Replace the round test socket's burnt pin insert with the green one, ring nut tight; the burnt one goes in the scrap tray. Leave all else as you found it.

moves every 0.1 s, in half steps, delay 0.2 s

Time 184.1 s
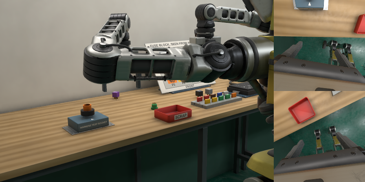C513 R565550542500600500593500537110e632505567 L487557504500600500593500537110e479525436

hold
B505500500
B518500500
B531500500
B537500500
B530500500
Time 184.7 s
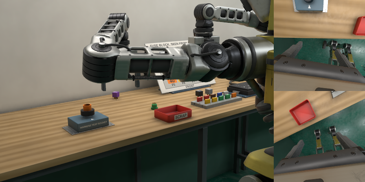C513 R561550550500600500593500537110e629505573 L484557513500600500593500537110e477525443

B515500500
hold
hold
hold
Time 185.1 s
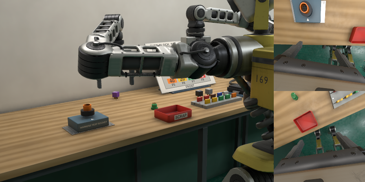C513 R559550556500600500593500537110e626505581 L482557518500600500593500537110e473525451

hold
hold
R517496510 L481504511500546500462
R535494522 L460508522500592500500
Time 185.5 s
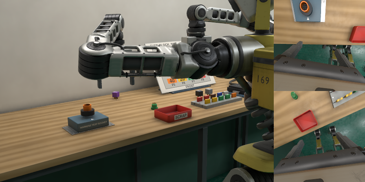C513 R559550555500600500593500537110e626505580 L482557518500600500593500537110e474525450

R552490537 L450510529500608500500
R565488543 L445512530500608500500
R574490549 L444514531501608502500
R578492551 L442516532501610502500
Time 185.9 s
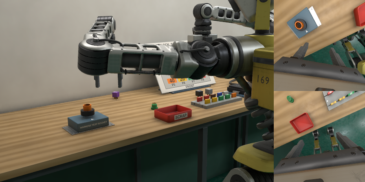C513 R570548562500600500593500537110e638506583 L472559524501600500594499465072e473522454

R575498550 L444518531501610502500
R566506544 L445520530500610500500
R548514532e554510497 L447526529500610500500e498482533
R532518522 L449532528501610502500e498484533
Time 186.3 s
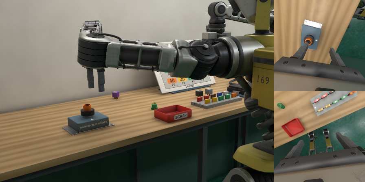C513 R587548574499600500593501537110e655509585 L458564531501600500529499404072e472519460

R515510512 L459534521501610502500e497504524
L471534515501602502500e496510519
L486520507500564500500
R499500498 L495506503
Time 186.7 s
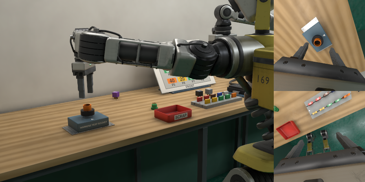C513 R590550576500600500593500537110e660510584 L450571535500600500455500411072e471518466

hold
hold
L505526504501522502500
L510550508501544502500
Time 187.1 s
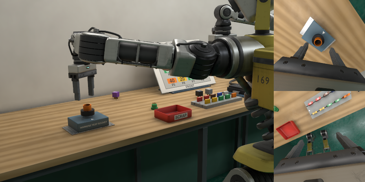C513 R590550576500600500593500537110e660510584 L450572536500600499452500413072e471518467

L507558507500550500500
L502552503500546500500
L500546500502530499500
L500540500
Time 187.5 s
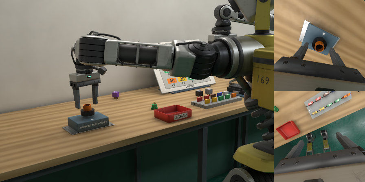C513 R590550576500600500593500537110e660510584 L451583537500600500425499434072e471521468

L500524500
hold
hold
L500500500
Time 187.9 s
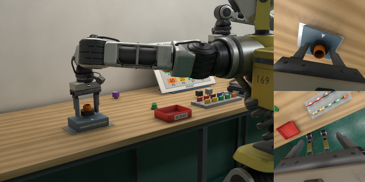C513 R590550576500600500593500537110e660510584 L451588537500600500422500438072e471522468

L500500500500500500460
L500500500500500500460
L500500500500500500460
L500500500500500500490
L500500500500496500490
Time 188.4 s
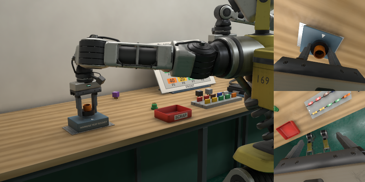C513 R590550576500600500593500537110e660510584 L451588537500600501422501437053e471522468

L500500500500476500490
L500498500500452500500
L500498500500424500500
L502498499500402500500
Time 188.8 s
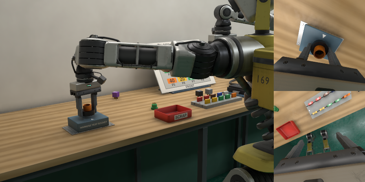C513 R590550576500600500593500537110e660510584 L451588537500600501434500425053e471522468

L503498501500394500500
L501498502500394500500
L501498502500394500500
L501498502500394500500e501492502
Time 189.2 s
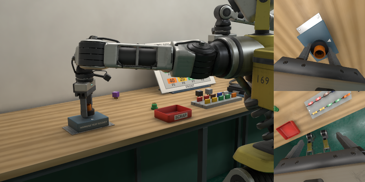C513 R590550576500600500593500537110e660510584 L451588536500600500513500401053e471523468

L502498503500394500500
L502498503500394500500
L501496504502394499500
L501496504502394499500
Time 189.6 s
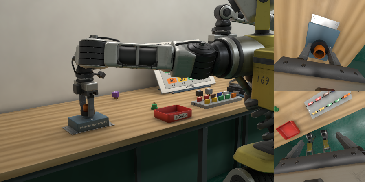C513 R590550576500600500593500537110e660510584 L451588536500600500580500440053e471522468

L501496504502394499500e501492504
L499496506502394499500
L499496506502394499500
L499496506502394499500
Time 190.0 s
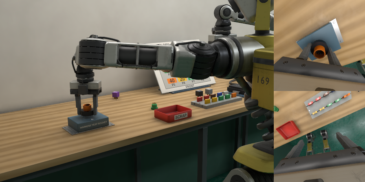C513 R590550576500600500593500537110e660510584 L451588536500600500600500506053e471522468

L497496507503394501500
L497496507503394501500
L496496505503394501500e499494503
L496496505501394502500
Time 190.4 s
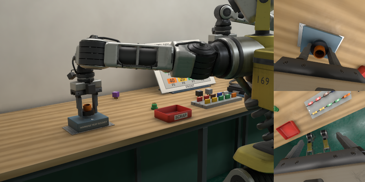C513 R590550576500600500593500537110e660510584 L452588536500600499566500575053e471523468

L496496505501394502500
L495496503501394502500
L495494503501394502500e501494502
L495494503501394502500
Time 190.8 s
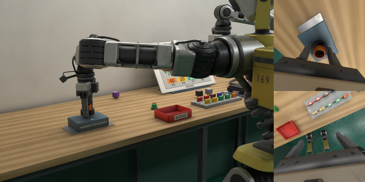C513 R590550576500600500593500537110e660510584 L452588536501600500483501599053e471522468

L494494502501392502500
L496494501501392502500
L496494501501394502500
L496494501501402502500
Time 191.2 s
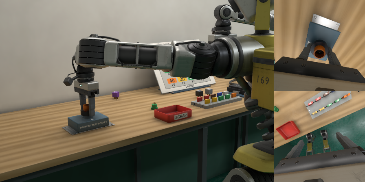C513 R590550576500600500593500537110e660510584 L452588537501600500423501564053e471522468

L497494499501438502500
L497494499499476503500
hold
hold
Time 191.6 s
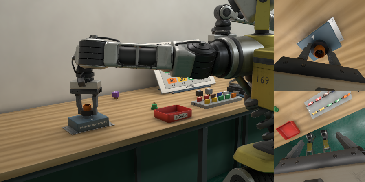C513 R590550576500600500593500537110e660510584 L451588537500600500402500522053e471522468

L497494499501502502510
hold
hold
L500500500498500501500
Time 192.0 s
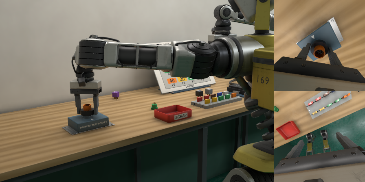C513 R590550576500600500593500537110e660510584 L451587537500600501402500522063e471522468

L500502500498508501500
L502502499500546500500
L501500497500588500500
L501500497500606500500
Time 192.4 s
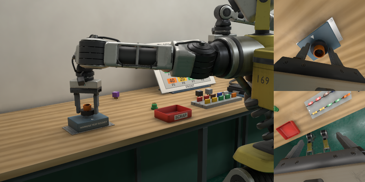C513 R590550576500600500593500537110e660510584 L451587537500600500407500536063e471522468

L500500500500610500500e500500500
L500500500500610500500
L500500500500610500500
L500502500498610501500e499500503
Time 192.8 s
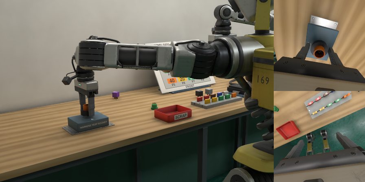C513 R590550576500600500593500537110e660510584 L451587536500600500462499592063e471523467

L500502500498612501500
L500500500500612500500
L500500500500610500500e500500500
L500500500500610500500
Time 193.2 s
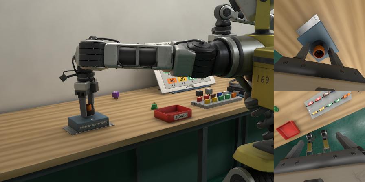C513 R590550576500600500593500537110e660510584 L451588536500600500543500590063e471523467

L501500502500610500500
L500502500498610501500e501496502
L499500498498610501500
L500498500500610500500
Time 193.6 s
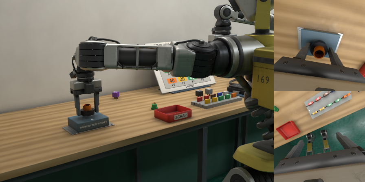C513 R590550576500600500593500537110e660510584 L451588536500600500595500530063e471523468

L500500500500610500500
L500502500500612500500
L500500500500612500500e499498503
L500502500498610501500
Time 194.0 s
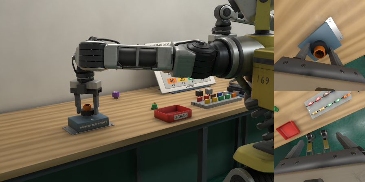C513 R590550576500600500593500537110e660510584 L451588537500600500586500449063e471524467

L500500500500610500500
L500500500500610500500
L500500500500602500500e502494499
L500502500500564500500
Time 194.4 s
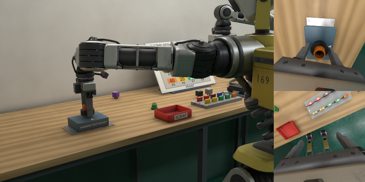C513 R590550576500600500593500537110e660510584 L451588536500600500511500401063e471524467

L500498500500524500500
hold
L500500500
L500500500500500500460
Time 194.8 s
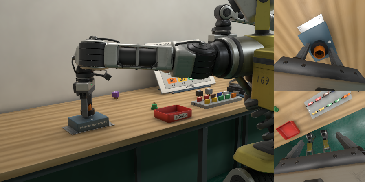C513 R590550576500600500593500537110e660510584 L451588536500600500492500400063e471523468

L500500500500500500460
L500500500500500500460
L500500500500500500490
L500500500500492500490
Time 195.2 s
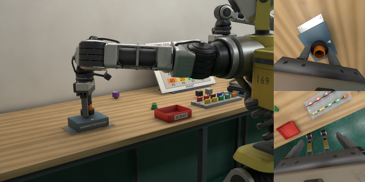C513 R590550576500600500593500537110e660510584 L451588536500600500492500400052e471523468

L500500500500452500490
L500500500500412500500
L500500500500394500500
L500500500500390500500
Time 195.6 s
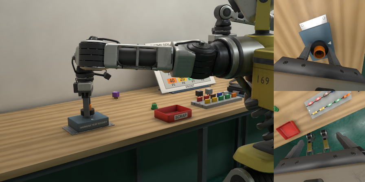C513 R590550576500600500593500537110e660510584 L451588536500600500525500403052e471523468

L500500500500390500500
L500498500501390502500e500496500
L500498500501388502500
L501498502500388500500
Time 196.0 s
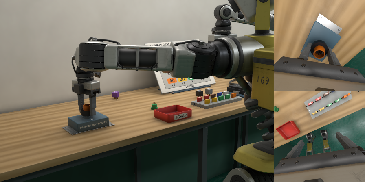C513 R590550576500600500593500537110e660510584 L451588536500600500593500462052e471524467

L499498503500390500500
L498498501501390502500e502492499
L498498501501388502500
L498498501500388500500
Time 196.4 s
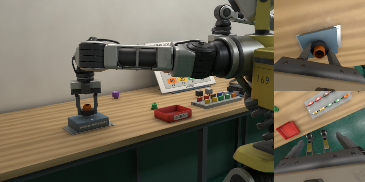C513 R590550576500600500593500537110e660510584 L451588536500600500594500534052e471523468

L498498501501390502500
L498496501501390502500
L498496501501390502500e500496500
L498496501501388502500
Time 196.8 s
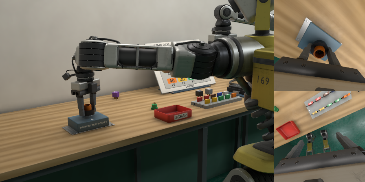C513 R590550576500600500593500537110e660510584 L451588536500600500529500596052e471523468

L498496501501388502500
L498496501500390500500
L498496501500390500500e502492499
L498496501501388502500
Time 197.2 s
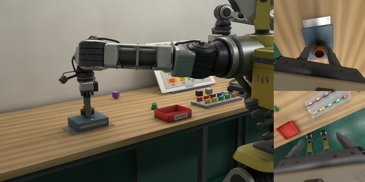C513 R590550576500600500593500537110e660510584 L451588536500600500458500591052e471523468

L500496500501388502500
L500494500500398500500
L500494500500436500500
hold
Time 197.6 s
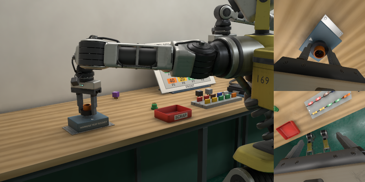C513 R590550576500600500593500537110e660510584 L451588536500600500405500532052e471523468

hold
hold
L500496500500500500511
hold
hold
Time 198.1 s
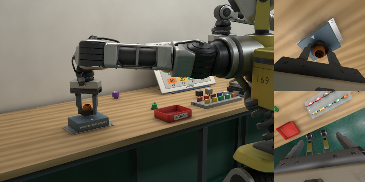C513 R590550576500600500593500537110e660510584 L451587536500600500402500522062e471523468

hold
L500502500500524500500
L500500500500568500500
L500500500500600500500e500498500
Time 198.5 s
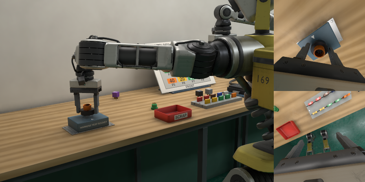C513 R590550576500600500593500537110e660510584 L451587537500600500404500529063e471523468

L499502498498610501500
L500502500500610500500
L502502499500610500500
L500500500500610500500e502494499
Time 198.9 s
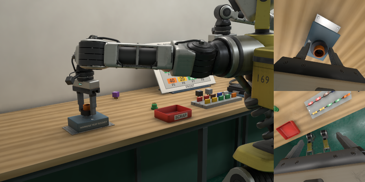C513 R590550576500600500593500537110e660510584 L451587536500600500444500583063e471523468

L500500500500610500500
L500498500500610500500
L499502498498612501500
L500502500500612500500
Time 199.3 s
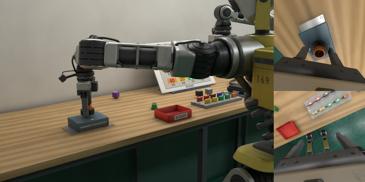C513 R590550576500600500593500537110e660510584 L451587536500600500533500595063e471523467

L501500502500610500500
L500500500500610500500e500498500
L500502500498610501500
L500502500500610500500
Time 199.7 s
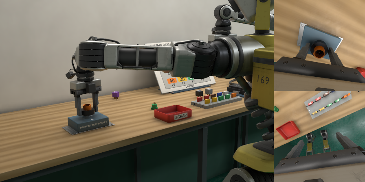C513 R590550576500600500593500537110e660510584 L451587536500600500592500539063e471523467

L500500500500610500500
L499500498500610500500e502494499
L500500500500612500500
L501498502500612500500
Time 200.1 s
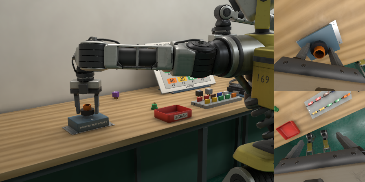C513 R590550576500600500593500537110e660510584 L451588536500600500591500459063e471523467

L500500500498610501500
L499502498500610500500
L500502500500610500500
L500500500501586502500e500498500
